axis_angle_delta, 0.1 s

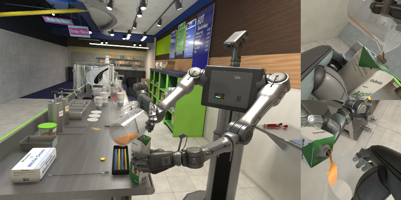R 843 -217 306, 93 4 -36, -12 97 -20, 114, tips 19 -5 148, 26 133 142, 6 125 150, -14 123 145, -33 122 123. L 794 -208 138, -15 -96 -24, -99 16 0, 61, tips 18 -17 148, 25 -95 149, 5 -96 149, -15 -96 145, -33 -106 130. Camera 1430 272 559, -80 -56 -19, -58 81 6

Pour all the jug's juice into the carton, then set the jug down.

right position: -0.1 0.0 0.1; rotation: -0.44 -0.90 0.00 0.4; gripper: 10.1; thumb: -0.2 1.7 0.1; index: 0.0 -2.4 0.7; middle: -0.2 -1.9 0.1; ring: 0.0 0.0 0.0; little: 0.0 0.0 0.0
left position: 0.0 0.0 0.0; rotation: -0.02 1.00 -0.01 0.2; gripper: 4.6; thumb: 0.3 -3.7 -0.8; index: 0.0 2.0 -0.3; middle: 0.0 1.2 -0.2; ring: 0.0 0.4 0.0; little: 0.0 -0.1 0.0
